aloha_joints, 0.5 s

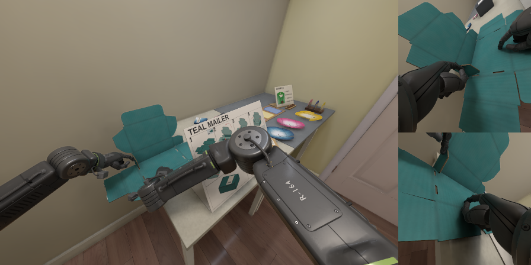R joints 95 -4 -117 96 38 -82 119, 514 108 792, 31 0 -95, 95 -3 31, 0, tips 28 66 80, 24 92 102, 5 34 53, -8 32 49, -19 31 46. L joints 46 65 -43 113 60 -60 22, 539 268 851, 12 -4 -99, -93 34 -13, 0, tips 27 -65 79, 22 -94 101, 5 -34 54, -8 -32 49, -18 -32 46. Torso joints 592. Base. Camera 139 -6 1282, 83 -8 -55, -10 -100 0
[0.797, 1.133, -0.755, 1.976, 1.048, -1.039, 0.383, 0.00, 0.027, -0.065, 0.079, 0.022, -0.094, 0.101, 0.005, -0.034, 0.054, -0.008, -0.032, 0.049, -0.018, -0.032, 0.046, 1.655, -0.070, -2.043, 1.672, 0.656, -1.425, 2.073, 0.00, 0.028, 0.066, 0.080, 0.024, 0.092, 0.102, 0.005, 0.034, 0.053, -0.008, 0.032, 0.049, -0.019, 0.031, 0.046, 0.592, 0.000, 0.000, 0.000]

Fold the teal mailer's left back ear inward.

[0.903, 0.880, -0.854, 1.904, 0.671, -1.289, 0.806, 0.00, 0.027, -0.066, 0.080, 0.025, -0.094, 0.101, 0.005, -0.034, 0.054, -0.008, -0.032, 0.049, -0.019, -0.032, 0.046, 1.648, -0.071, -2.040, 1.659, 0.682, -1.408, 2.050, 0.00, 0.028, 0.066, 0.080, 0.022, 0.072, 0.106, 0.005, 0.034, 0.053, -0.009, 0.032, 0.049, -0.018, 0.031, 0.046, 0.590, 0.000, 0.000, 0.000]
